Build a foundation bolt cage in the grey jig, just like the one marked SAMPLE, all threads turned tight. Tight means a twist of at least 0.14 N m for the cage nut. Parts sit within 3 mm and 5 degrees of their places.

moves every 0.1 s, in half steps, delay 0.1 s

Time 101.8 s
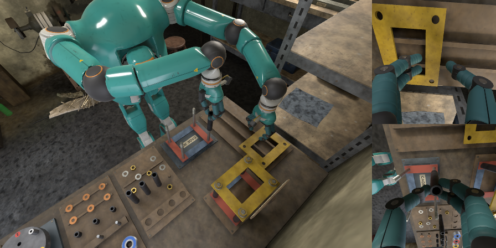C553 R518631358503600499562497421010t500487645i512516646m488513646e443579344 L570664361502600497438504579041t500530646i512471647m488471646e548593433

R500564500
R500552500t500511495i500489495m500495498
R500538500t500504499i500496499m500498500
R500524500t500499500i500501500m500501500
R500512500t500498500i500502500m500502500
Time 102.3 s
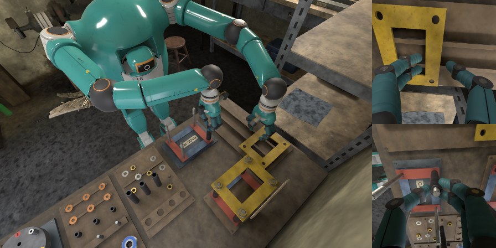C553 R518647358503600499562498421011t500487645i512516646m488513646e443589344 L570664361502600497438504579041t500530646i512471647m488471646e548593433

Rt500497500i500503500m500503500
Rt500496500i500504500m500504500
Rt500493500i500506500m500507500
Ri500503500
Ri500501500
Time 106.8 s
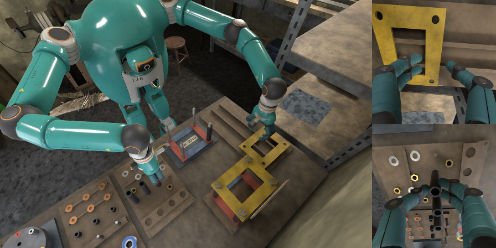C553 R466653311500600500562500421014t500484646i512515647m488516647e393589322 L570664361502600497438504579041t500530646i512471647m488471646e548593433

R500498500t500514493i500489495m500490496
R500484500t500514494i500489496m500490497
R502466501m500490497
R504454509
R509448521m500490496
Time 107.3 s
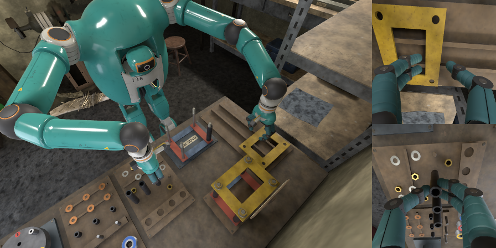C553 R466650311500600500562500421010t500486644i512513646m488514646e393588322 L570664360502600497438504579041t500530646i512471647m488471646e548593433

R518438538
R526430551
R531426559
R531426563
R529424562e537460507
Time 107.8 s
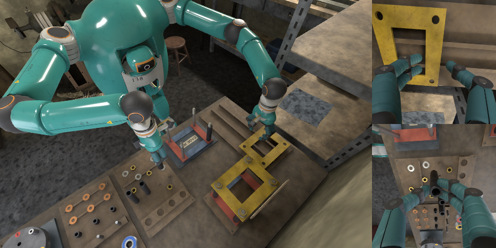C553 R471633322500600500562500421010t500486644i512513646m488514646e397581322 L570664361502600497438504579041t500530646i512471647m488471646e548593433

R531428563e538458510
R533442571
R538456579
R542478585
R544494589
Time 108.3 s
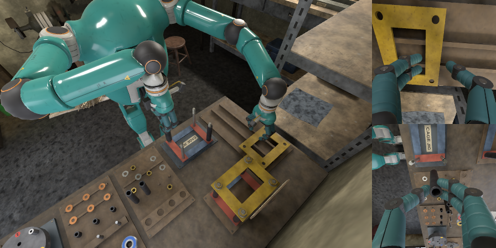C553 R481616341500600499562500421010t500486644i512513646m488514646e409571326 L570664361502600497438504579041t500530646i512471647m488471646e548593433

R545502592
R545504592
R544504586
R538504576e555492533
R528502557
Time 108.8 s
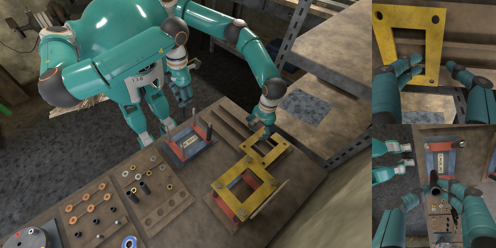C553 R493616366500600500562500421010t500486644i512513646m488514646e427571333 L570664361502600497438504579041t500530646i512471647m488471646e548593433

R518500538
R508500518
hold
hold
R514500508498500499500
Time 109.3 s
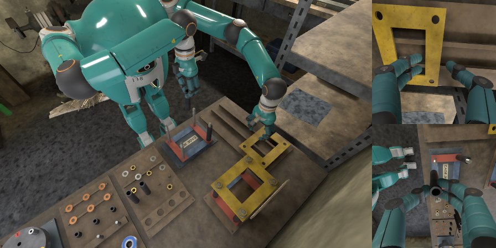C553 R497616375500600500562500421010t500486644i512513646m488514646e434570338 L570664361502600497438504579041t500530646i512471647m488471646e548593433

R527504517497500498500
R529506518496500500500
R523508515496500500500
R511510509
R500514500
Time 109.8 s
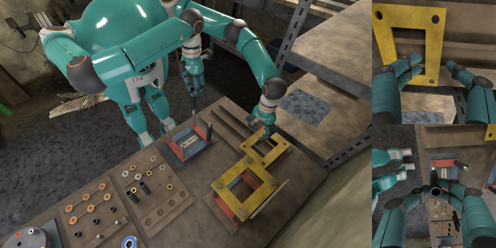C553 R503618378500600497562497421010t500486644i512513646m488514646e440570342 L570664361502600497438504578041t500530646i512471647m488471646e548593433

R498516499
R500514500
R502508501i500488495
hold
R500500500
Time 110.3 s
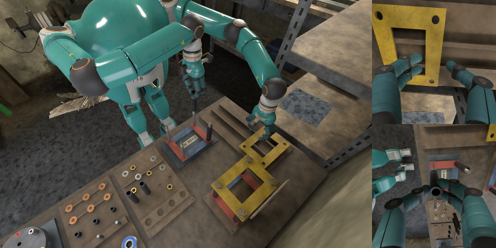C553 R503621378501600497562497421010t500486644i512513646m488514646e440572342 L570664361502600497438504579041t500530646i512471647m488471646e548593433

hold
R500502500
R500510500
R500524500
R500544500
R500560500
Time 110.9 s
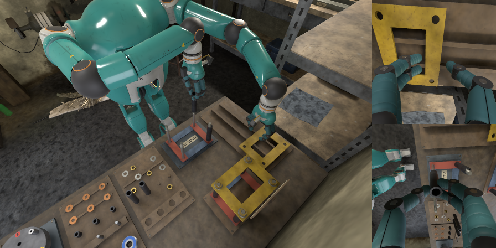C553 R503624378501600497562497421010t500486644i512513646m488514646e440573342 L570664361502600497438504578041t500530646i512471647m488471646e548593433

R500572500
R500576500
R500566500e500530500
R500552500t500510496i500491496m500492497
R500536500t500503499i500497499m500497499
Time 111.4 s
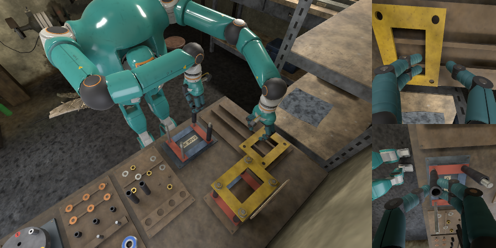C553 R503643378500600497562497421010t500486644i512513646m488514646e440583341 L570664361502600497438504579041t500530646i512471647m488471646e548593433

R500526500t500499500i500501500m500501500
R500510500t500498500i500502500m500502500
R500502500t500497500i500503500m500503500
Rt500497500i500504500m500504500
Rt500495500i500506500m500506500
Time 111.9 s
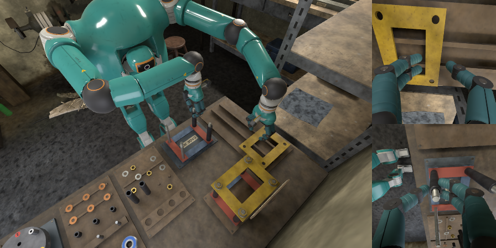C553 R503649378501600497562497421015t500483645i512516646m488516646e440587341 L570664361502600497438504579041t500530646i512471647m488471646e548593433

Rt500495500
hold
R500498500
R500482500i500501500
R498462499t500497500i500503500m500503500
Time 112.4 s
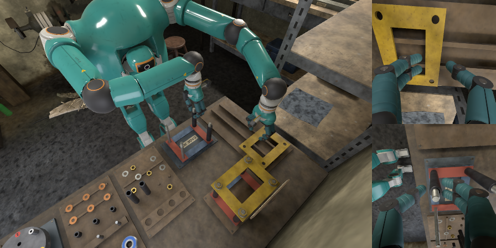C553 R503649378501600497562497421027t500478645i512521646m488522646e440587341 L570664361502600497438504579041t500530646i512471647m488471646e548593433

R494440490
R486428476
R467450447
R453484421502500501500
R444502407e422498452
